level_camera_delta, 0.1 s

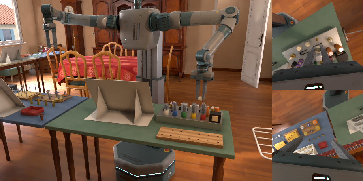R -631 157 1682, 0 100 0, 64 0 -77, 128. L 392 457 1313, 0 100 0, 78 0 -63, 27. Base. Camera 1394, -1 29 96, 100 2 0

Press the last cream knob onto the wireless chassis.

R500500500500500500500 L518537522500498500473 B500500500
